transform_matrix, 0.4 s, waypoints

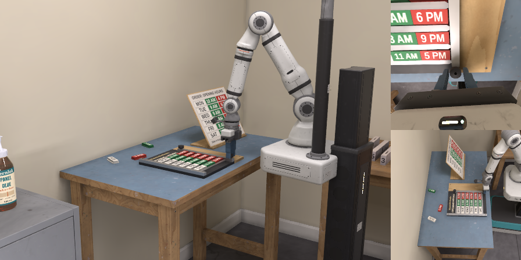R 342 152 43, 0 0 -100, 18 -98 0, 35. Base. Camera -915 1859 669, 63 -74 -24, -76 -65 0
matrix: 0.983 0.185 0.000 0.342 0.185 -0.983 0.003 0.152 0.000 -0.003 -1.000 0.043; gripper: 0.035
base: 0.000 0.000 0.000

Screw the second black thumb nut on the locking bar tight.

gripper: 0.002
